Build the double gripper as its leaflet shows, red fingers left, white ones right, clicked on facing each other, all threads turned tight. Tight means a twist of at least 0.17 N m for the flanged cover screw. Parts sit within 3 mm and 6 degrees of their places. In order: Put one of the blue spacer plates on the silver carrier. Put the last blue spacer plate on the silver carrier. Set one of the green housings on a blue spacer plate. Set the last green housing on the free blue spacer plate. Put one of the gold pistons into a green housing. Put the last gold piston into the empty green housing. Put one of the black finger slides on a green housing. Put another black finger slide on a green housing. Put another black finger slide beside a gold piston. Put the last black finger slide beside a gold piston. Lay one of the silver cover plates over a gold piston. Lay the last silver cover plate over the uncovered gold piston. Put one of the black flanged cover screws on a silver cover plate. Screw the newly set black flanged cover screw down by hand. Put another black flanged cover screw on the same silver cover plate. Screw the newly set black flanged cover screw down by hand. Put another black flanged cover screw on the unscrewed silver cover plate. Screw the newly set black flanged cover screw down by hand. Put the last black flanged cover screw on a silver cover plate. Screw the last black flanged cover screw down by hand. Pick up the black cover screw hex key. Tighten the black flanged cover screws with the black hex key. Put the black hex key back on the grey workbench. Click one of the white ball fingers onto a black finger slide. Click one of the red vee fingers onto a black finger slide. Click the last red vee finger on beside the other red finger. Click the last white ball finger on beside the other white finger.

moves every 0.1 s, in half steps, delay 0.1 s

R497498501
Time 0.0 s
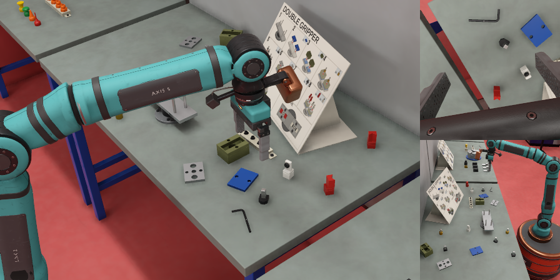C539 R505723522500600500458500591110

E492510
E473535
E447569
E424600
E411617
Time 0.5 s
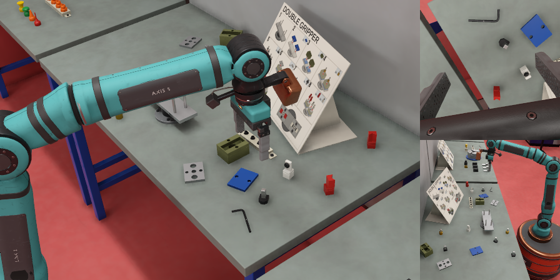C539 R505723522500600500458500591110

E413614
E430591
E457556
hold
hold
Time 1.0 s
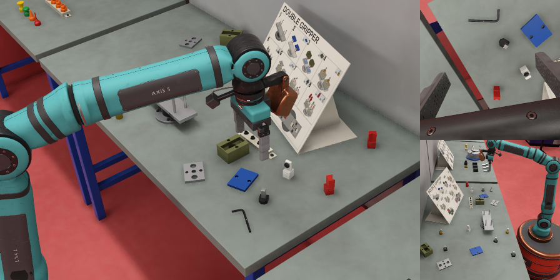C539 R505723522500600500458500591110

hold
hold
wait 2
R479494521500486500500
R457490546500472500500
R428486583500450500500
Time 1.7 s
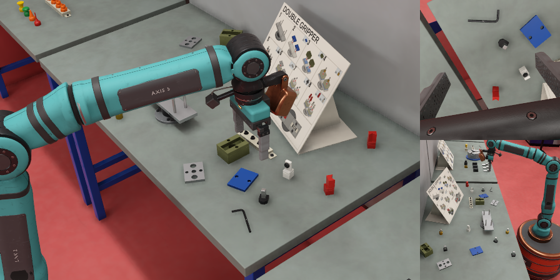C539 R504723523500600500456500590110

R406482609500436500500
R393480624500426500500
R387480630500422500500
R386480631501422499500
R387478632503420500500
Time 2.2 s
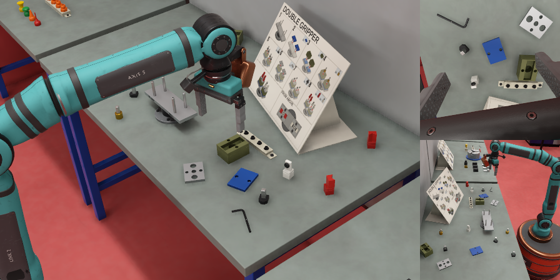C539 R485720545500600499421501561110

R386478631503420501500
R386478631501420502500
R387480633501422502500
R387480632501422502500
R385480633502420502500
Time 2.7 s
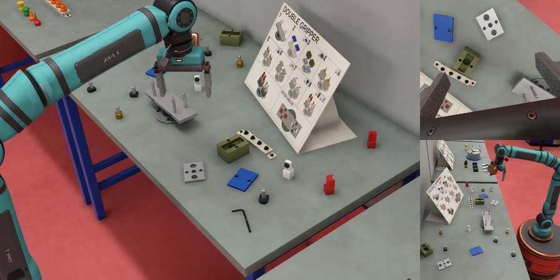C539 R463716571501600499401501510110

R386480632502420502500
R386480631502420502500
R387480632502422502500
R386480631501422502500
R386480632501420503500
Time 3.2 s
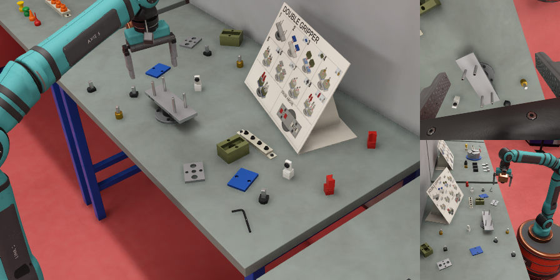C539 R440713598501600499410500456110

R386478631502420501500
R386480633502420501500
R387480632501420501500
R386480631501420501500
R387478632501420502500
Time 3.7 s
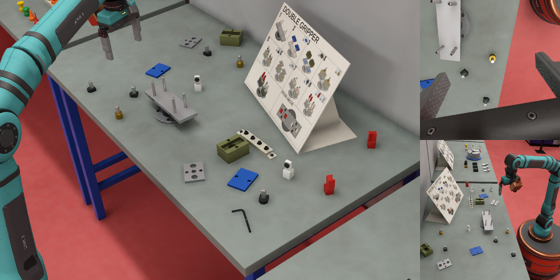C539 R418709625501600500447500415110

R387478631501422502500
R386480632501422502500
R386480631501422502500
R385480630500420502500
R387480630500420502500
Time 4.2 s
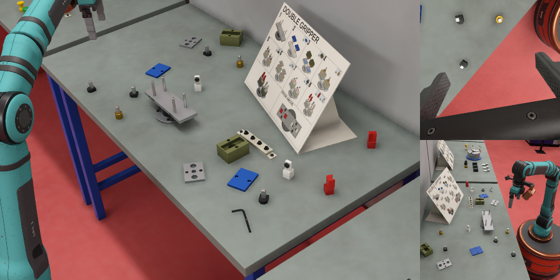C539 R395705651500600500499500400110

R388480629500420500500
R391482627502424500500
R406484607502436501500
R429488582502450501500
R458492548500470500500
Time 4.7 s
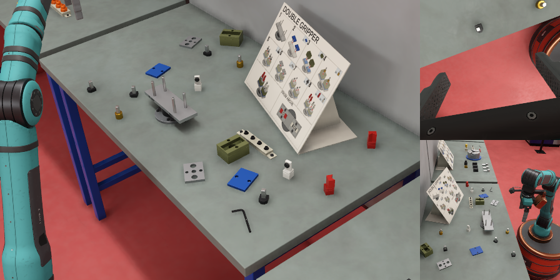C539 R374702676500600500548500413110

R479494520
hold
hold
hold
hold
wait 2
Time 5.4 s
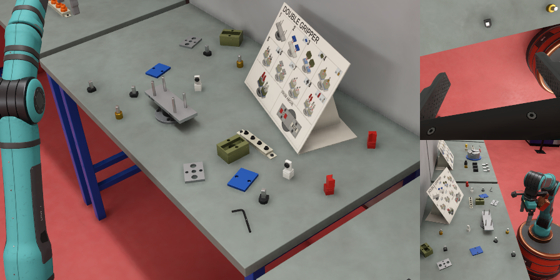C539 R371702681500600500557500418110

R499494494
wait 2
B502503501
B506510505
B513522510
R499500502 B521534516
